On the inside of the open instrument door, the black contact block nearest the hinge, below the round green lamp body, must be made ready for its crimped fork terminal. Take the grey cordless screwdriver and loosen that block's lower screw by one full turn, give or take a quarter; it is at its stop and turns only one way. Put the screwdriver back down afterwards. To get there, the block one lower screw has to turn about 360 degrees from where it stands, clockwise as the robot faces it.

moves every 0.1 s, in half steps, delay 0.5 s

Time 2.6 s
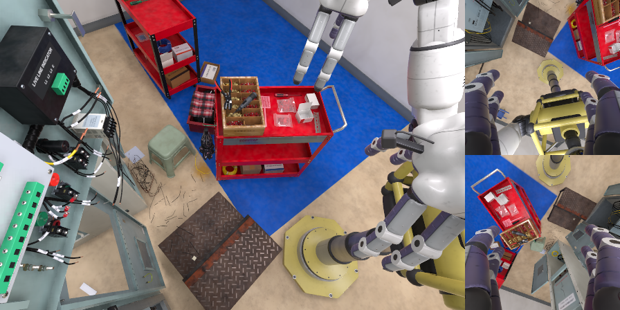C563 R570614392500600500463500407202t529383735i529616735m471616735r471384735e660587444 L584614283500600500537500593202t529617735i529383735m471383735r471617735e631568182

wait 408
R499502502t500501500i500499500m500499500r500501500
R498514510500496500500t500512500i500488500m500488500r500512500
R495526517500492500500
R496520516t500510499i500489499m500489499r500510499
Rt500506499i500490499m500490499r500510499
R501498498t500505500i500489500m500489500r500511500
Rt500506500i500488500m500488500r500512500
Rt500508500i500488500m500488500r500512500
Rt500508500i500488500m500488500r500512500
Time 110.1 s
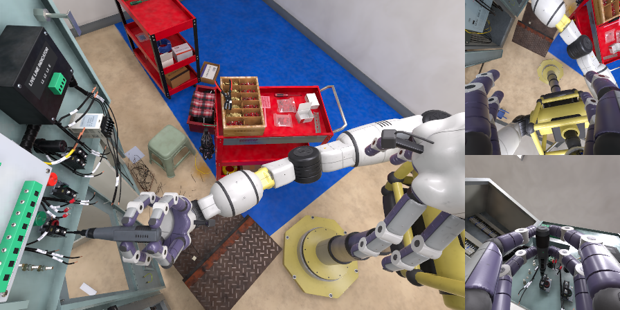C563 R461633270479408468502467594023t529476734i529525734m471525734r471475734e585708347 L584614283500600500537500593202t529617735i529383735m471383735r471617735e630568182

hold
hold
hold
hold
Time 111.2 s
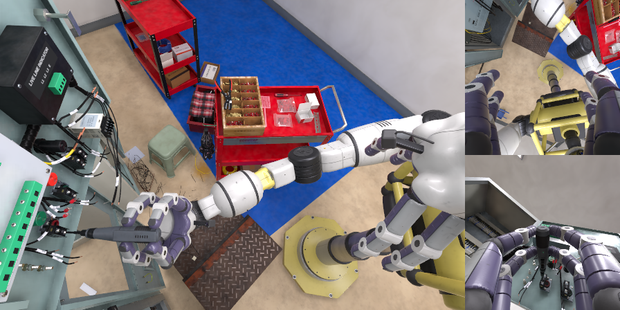C563 R461633270479408468502467594023t529476734i529525734m471525734r471475734e585708347 L584614283500600500537500593202t529617735i529383735m471383735r471617735e630568182

R510498502517500500500
R507500505528500501500
R506500502536500502500
R504498502547498502500
R503498499555498503500
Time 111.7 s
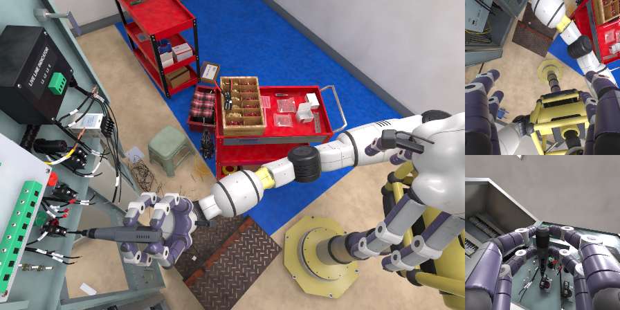C563 R462632269479408468502467594023t529476734i529525734m471525734r471475734e585710349 L584614283500600500537500593202t529617735i529383735m471383735r471617735e630568182

R501498503558498502500e489406627
R501500503560500501500
R500498504562500502500
R498498504562498502500
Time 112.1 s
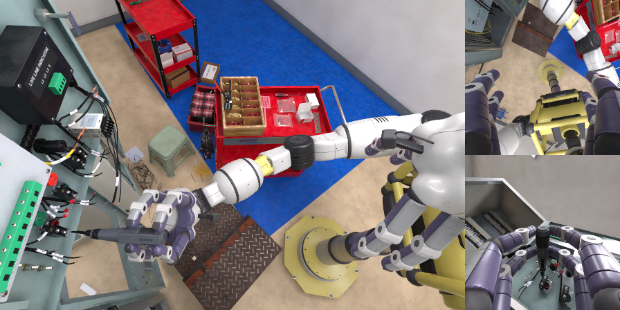C563 R463633269478413456502454589023t529476734i529525734m471525734r471475734e584714367 L584614283500600500537500593202t529617735i529383735m471383735r471617735e630568182

R497498503560498501500
R499496502560500501500
R499496502560502501500
R499496502560502501500
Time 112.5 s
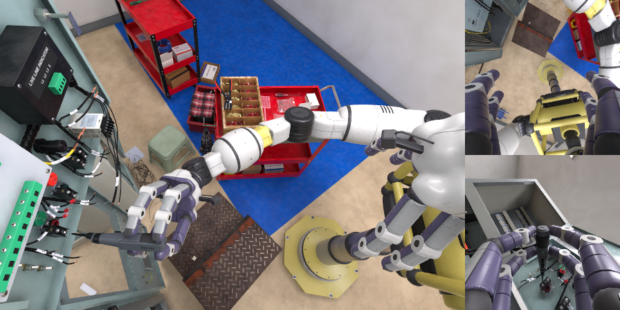C563 R464634267478439424502422562023t529476734i529525734m471525734r471475734e582699392 L584614283500600500537500593202t529617735i529383735m471383735r471617735e630568181

R497496501560500501500
R496496498558500502500
R497496497549502501500
R497498497540502501500
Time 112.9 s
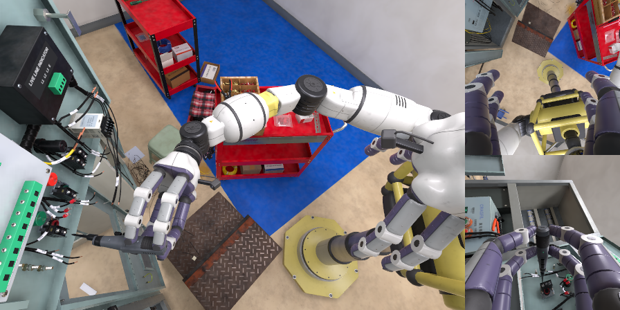C563 R464636266479476405501403525023t529476734i529525734m471525734r471475734e584669403 L584614283500600500537500593202t529617735i529383735m471383735r471617735e630568182

R494498498530502501500
R495498496522502500500
R498500495513502501500
hold
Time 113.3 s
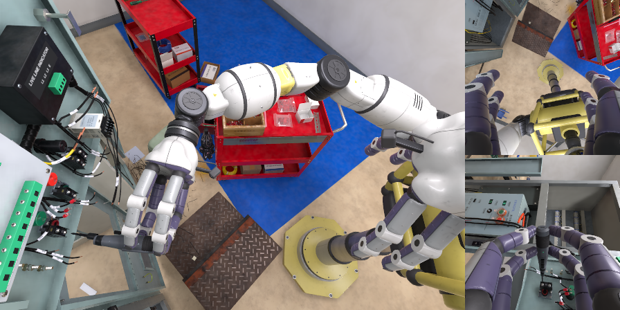C563 R463638267479516403502401484023t529476734i529525734m471525734r471475734e588641394 L584614283500600500537500593202t529617735i529383735m471383735r471617735e630568182

hold
hold
hold
hold
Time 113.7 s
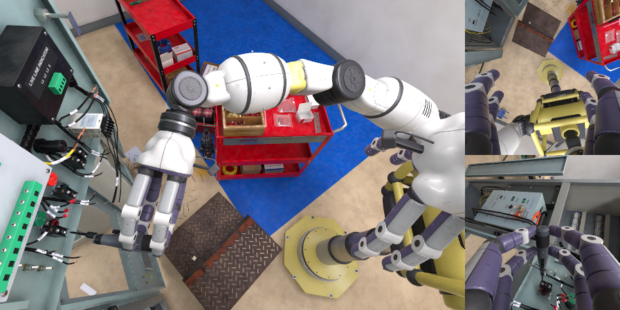C563 R462638267479538410502408461023t529476734i529525734m471525734r471475734e590632378 L584614283500600500537500593202t529617735i529383735m471383735r471617735e630568182

hold
R501500498
hold
hold
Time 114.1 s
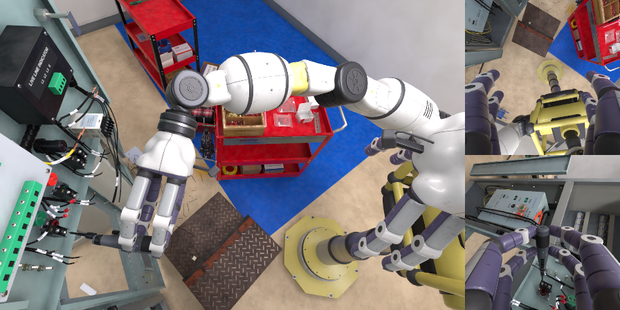C563 R462639267478540411502409459023t529476734i529525734m471525734r471475734e590632377 L584614283500600500537500593202t529617735i529383735m471383735r471617735e630568182

R502498501
hold
hold
hold
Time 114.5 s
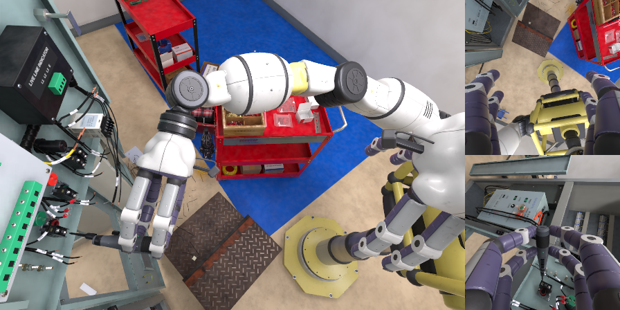C563 R462639267478540411502409459023t529476734i529525734m471525734r471475734e590632377 L584614283500600500537500593202t529617735i529383735m471383735r471617735e630568182

hold
hold
hold
hold
